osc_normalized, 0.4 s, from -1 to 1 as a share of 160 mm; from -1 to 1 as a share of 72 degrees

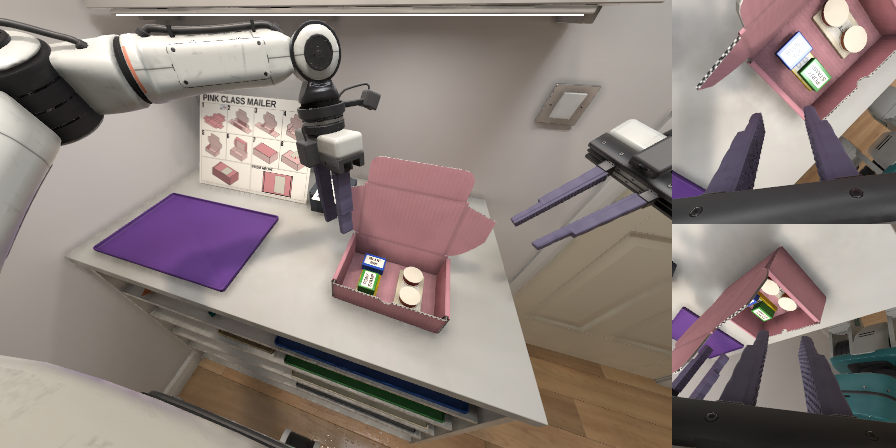R 477 -192 206, -24 64 -73, -80 -55 -22, 34. L 460 118 159, -10 -17 -98, -61 -77 19, 44. Base. Head 17 43. Camera 149 25 451, 70 22 -68, 30 -95 0

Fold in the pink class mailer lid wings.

[0.137, 0.126, 0.145, 0.158, 0.152, -0.215, 0.47, 0.185, 0.149, 0.147, -0.120, -0.042, -0.276, 0.31, 0.000, 0.000, 0.000, 0.000, 0.000]
